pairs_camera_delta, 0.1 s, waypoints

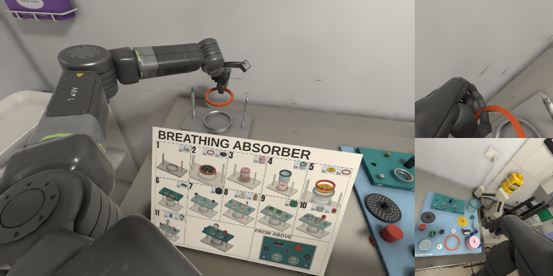R 537 86 8, 0 70 71, 66 -53 53, 96, tips 15 -12 123, 21 106 124, 4 106 125, -13 107 122, -28 104 102. L 63 -185 763, 4 62 78, -33 75 -58, 0, tips 18 -36 106, 19 -54 108, 7 -45 63, -10 -42 56, -22 -42 51. Base. Head 41 45. Camera 550, 0 -70 -71

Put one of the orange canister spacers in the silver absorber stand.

R: position x=+1 y=+0 z=+0 rotation rx=-0.1 ry=-0.1 rz=+0.1 | L: position x=+1 y=+17 z=+17 rotation rx=-0.1 ry=+0.2 rz=+0.3 grip=+1 thumb thumb_x=+1 thumb_y=-9 thumb_z=-5 index index_x=+3 index_y=+11 index_z=-7 middle middle_x=+0 middle_y=+0 middle_z=+0 ring ring_x=+0 ring_y=+0 ring_z=+0 little little_x=+1 little_y=+1 little_z=+0 | base forward=+0 left=+1 turn_left=+0.0
